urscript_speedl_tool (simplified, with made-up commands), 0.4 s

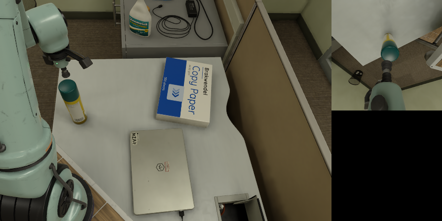R -242 654 493, 0 100 0, -17 0 -99, 40. Camera 921, 9 86 50, 99 -10 0

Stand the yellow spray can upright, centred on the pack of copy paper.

speedl(in_tool([-0.007, 0.021, 0.099, 0.00, 0.00, 0.00]), a=5)
rq_move(255)
